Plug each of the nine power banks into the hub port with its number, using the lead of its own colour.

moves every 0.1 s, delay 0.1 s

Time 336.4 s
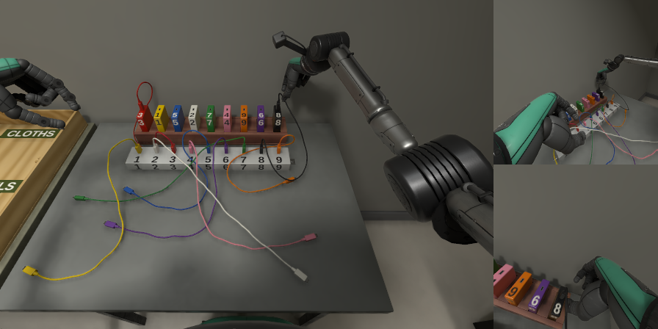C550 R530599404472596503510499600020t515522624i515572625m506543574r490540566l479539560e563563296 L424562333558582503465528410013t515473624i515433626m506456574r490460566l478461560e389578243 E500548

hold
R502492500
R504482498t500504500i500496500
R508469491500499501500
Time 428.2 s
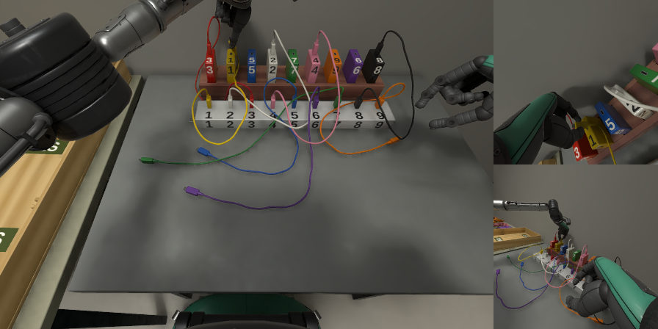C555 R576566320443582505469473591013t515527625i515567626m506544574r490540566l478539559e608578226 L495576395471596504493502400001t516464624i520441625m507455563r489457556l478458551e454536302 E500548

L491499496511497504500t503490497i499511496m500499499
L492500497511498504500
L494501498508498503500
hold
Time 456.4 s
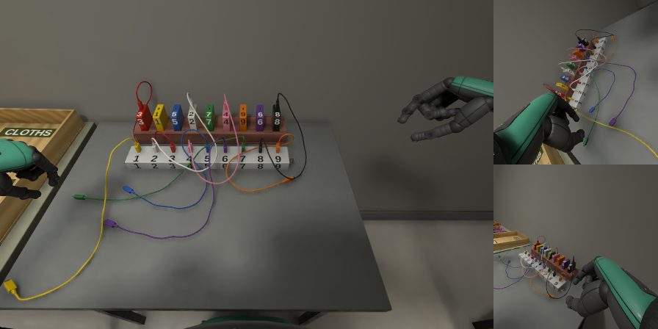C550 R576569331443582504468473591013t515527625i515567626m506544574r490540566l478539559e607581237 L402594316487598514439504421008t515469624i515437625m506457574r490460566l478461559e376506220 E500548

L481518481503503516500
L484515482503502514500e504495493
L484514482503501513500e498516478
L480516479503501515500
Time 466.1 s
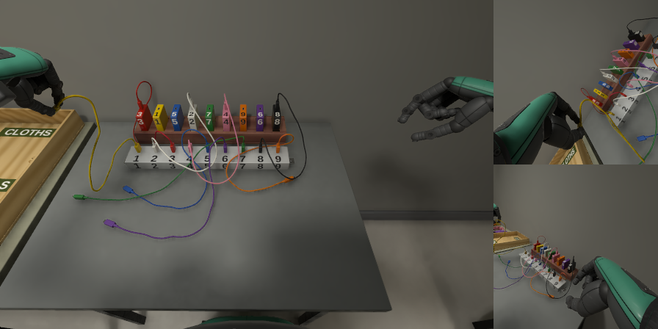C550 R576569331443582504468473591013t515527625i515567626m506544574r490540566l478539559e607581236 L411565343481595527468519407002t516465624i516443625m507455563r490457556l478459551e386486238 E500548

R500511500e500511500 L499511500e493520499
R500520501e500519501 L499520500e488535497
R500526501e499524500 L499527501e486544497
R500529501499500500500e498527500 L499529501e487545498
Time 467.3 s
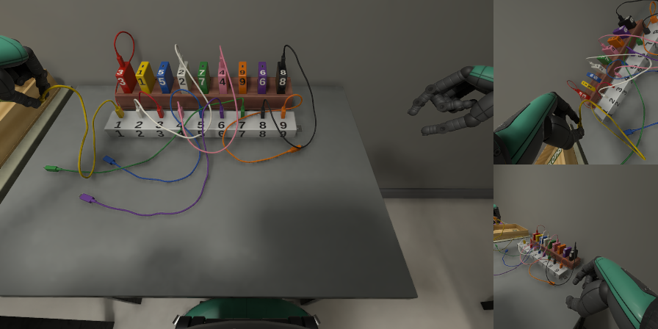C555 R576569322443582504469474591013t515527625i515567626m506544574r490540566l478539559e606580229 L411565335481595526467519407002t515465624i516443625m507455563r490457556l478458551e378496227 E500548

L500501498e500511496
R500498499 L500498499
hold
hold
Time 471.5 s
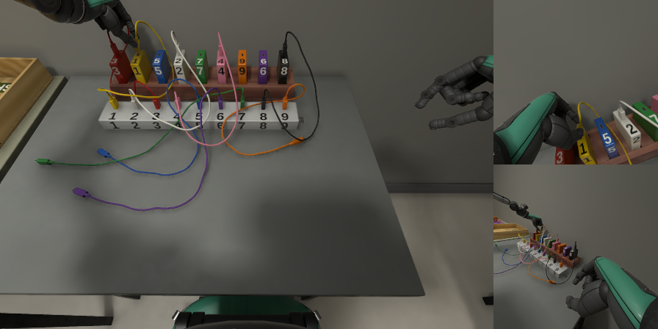C555 R576566320443582504469473591013t515527625i515567626m506544574r490540566l478539559e607580228 L431574395528593524505523403002t514465624i516442626m507455563r490457556l478458551e399507284 E500548

hold
Li503515494
L500501499500499500500t502485495
L500502499501497500500
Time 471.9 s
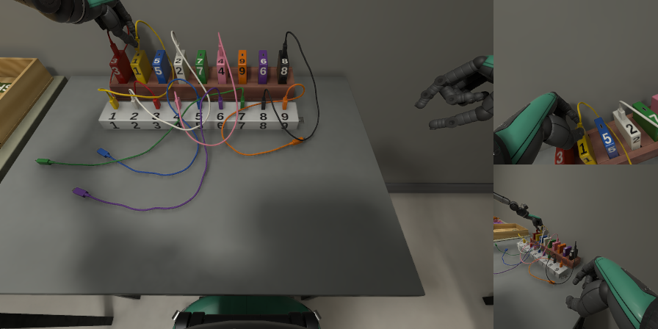C555 R576566320443582505469473591013t515527625i515567626m506544574r490540566l478539559e607580228 L431574395528593524506523403002t515465624i516442626m507455563r490457556l478458551e399507284 E500548

L501503499502496500500t502486495i502514495
L502503499502496500500e521479506
L500503499501496500500
L499504499
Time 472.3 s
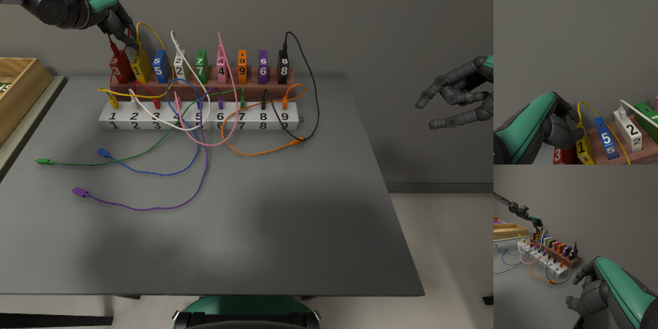C555 R576566320443582505469473591013t515527625i515567626m506544574r490540566l478539559e606580228 L432576395527592527511525404002t515465624i517442626m507455563r490457556l478458551e405501285 E500548

L498504499
L498503498
L499503499e489508497
L498503500497499500500e474526494
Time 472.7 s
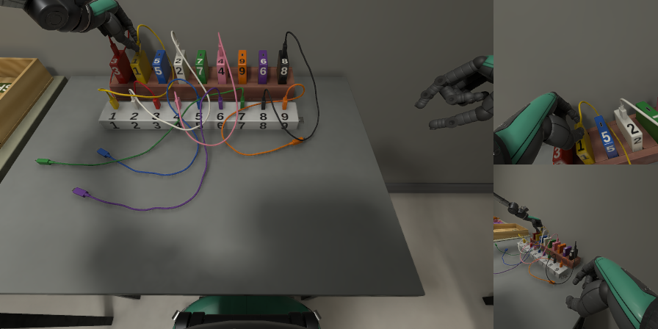C555 R576566321443582505469473591013t515527625i515567626m506544574r490540566l478539559e606580228 L431577395527592527512525404002t515465624i517442626m507455563r490457556l478458551e406499286 E500548

L492500501492498500500e472532493
L489499502488499500500
L491501504487500500500
L494501505487500500500
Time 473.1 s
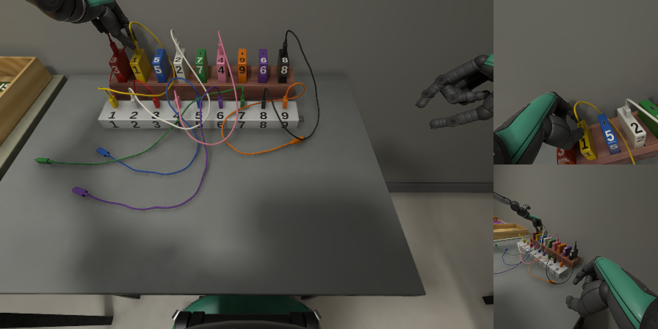C556 R576565320443582505469473591013t515527625i515567626m506544574r490540566l478539559e607580228 L429576395526595517513514402002t515465624i517442626m507455563r490457556l478458551e400508285 E500548

L497502504490500499500t501487496i501515494
L500503502494500499500
L501504501498500500500
L502504500
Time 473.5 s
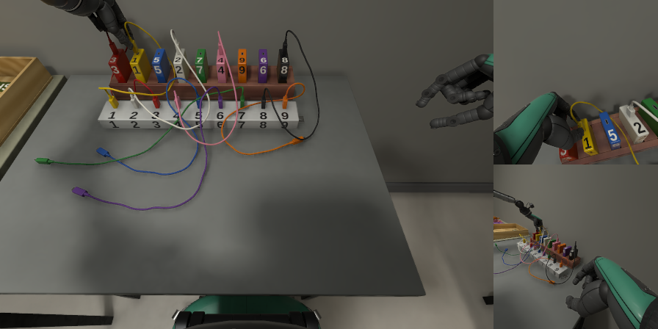C556 R576565320443582505469473591013t515527625i515567626m506544574r490540566l478539559e607580228 L427576396527596506514503401002t514466624i516442625m507455563r490457556l478458551e402512288 E500548

L501503500
hold
L500503500
hold
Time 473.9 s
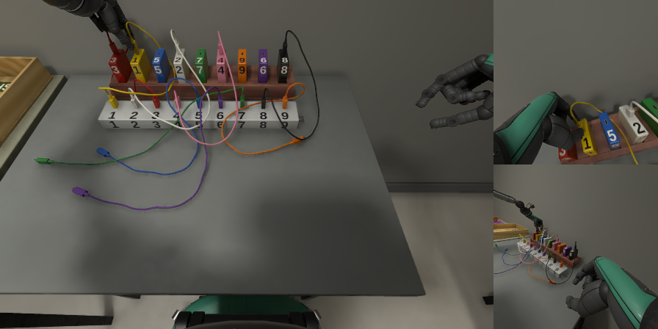C556 R576565320443582505469473591013t515527625i515567626m506544574r490540566l478539559e607580228 L428577396526596507514503401002t514466624i516442625m507455563r490457556l478458551e403512289 E500548

hold
hold
hold
hold
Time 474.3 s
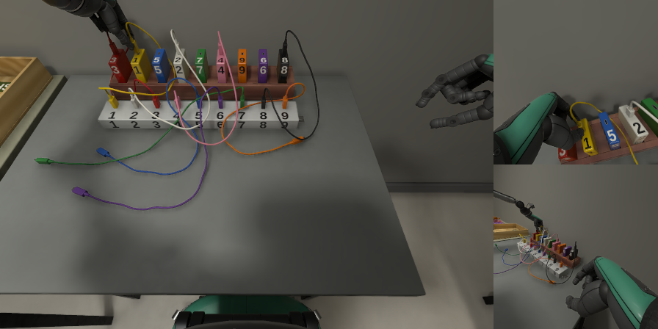C556 R576565320443582505469473591013t515527625i515567626m506544574r490540566l478539559e607580228 L428577396526596507514503401002t514466624i516442625m507455563r490457556l478458551e403512289 E500548

hold
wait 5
L500502500
hold
hold
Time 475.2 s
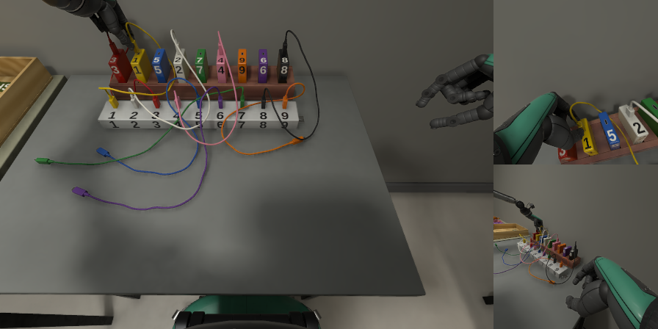C556 R576565320443582505469473591013t515527625i515567626m506544574r490540566l478539559e607580228 L428577396526596507514503401002t514466624i516442625m507455563r490457556l478458551e403513289 E500548

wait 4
L500502500
L501503500t503479492i504521491r500500501l500501500
L501505500t504472488i506528487
L500506500t504471487i506528486
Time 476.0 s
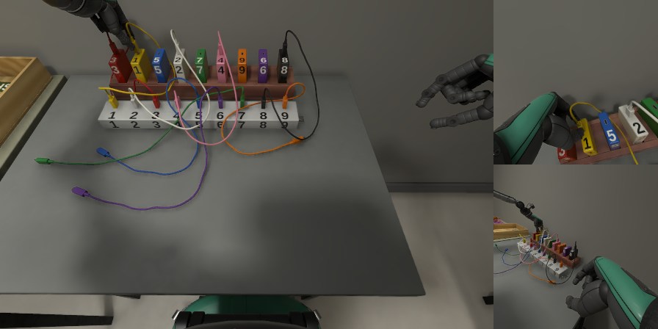C556 R576565320443582505469473591013t515527625i515567626m506544574r490540566l478539559e607580228 L428577396526596507514503401002t515466624i516443625m507455563r490457556l478458551e403513289 E500548

L500507500
L500507499i506529486r500500499
hold
hold
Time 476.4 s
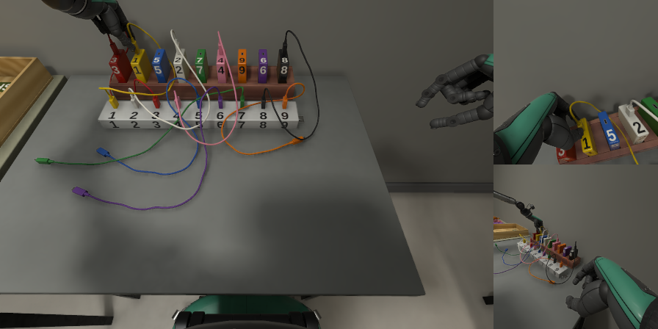C555 R576565320443582505469473591013t515527625i515567626m506544574r490540566l478539559e607580228 L428578396526596507514503401001t514465624i516442625m507455563r490457556l478459551e403513289 E500548

L500506500
hold
hold
hold
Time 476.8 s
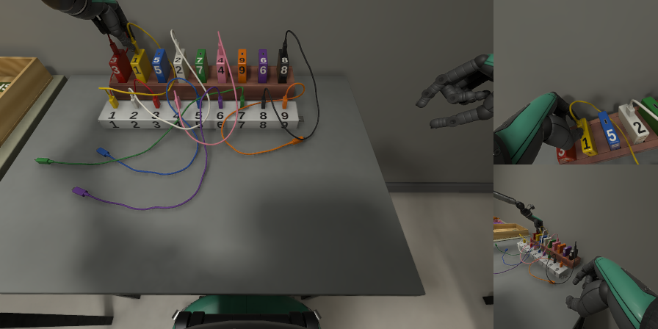C555 R576565320443582505469473591013t515527625i515567626m506544574r490540566l478539559e607580228 L428578397526596507514503401001t514464624i516442626m507455563r490457556l478459551e403513289 E500548

hold
hold
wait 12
L500504499
hold
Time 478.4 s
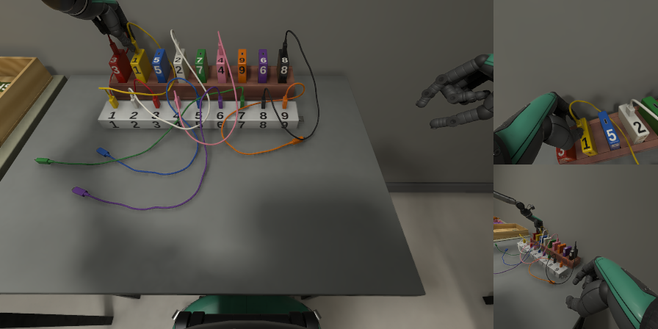C556 R576565320443582505469473591013t515527625i515567626m506544574r490540566l478539559e607580228 L428578397526596507514503401001t514464624i516442626m507455563r490457556l478459551e403513289 E500548

hold
L500505499t505469486i507533483l501499500
L500506499t505466484i507535481
L500508499t506466483i508535480
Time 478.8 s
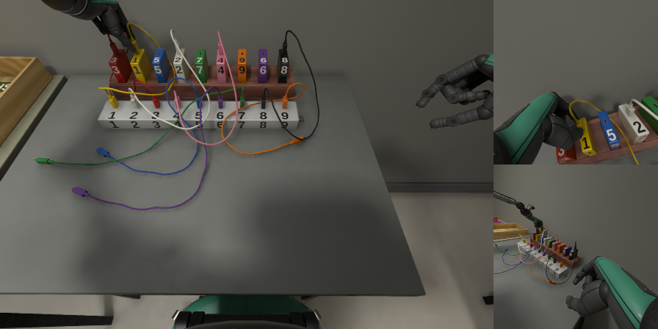C556 R576565320443582505469473591013t515527625i515567626m506544574r490540566l478539559e607580228 L428578396526596507514503401001t514464624i516442626m507455563r490457556l478458551e403513289 E500548

L500510498i507536480
L500512498
L500513498
hold
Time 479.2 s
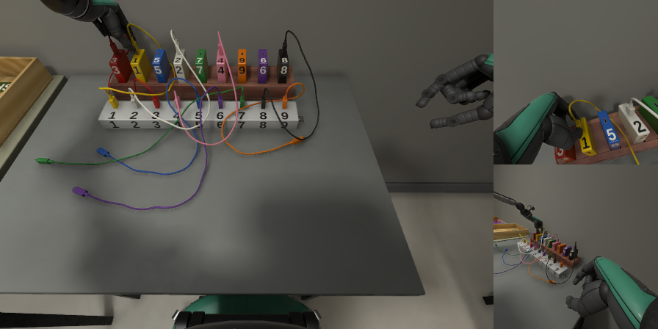C555 R576565320443582505469473591013t515527625i515567626m506544574r490540566l478539559e606580228 L428580397526596507514504401000t513464623i517442626m507455563r490457556l479458551e403514289 E500548

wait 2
L500511499
L500512499
L500513498
L500514498
hold
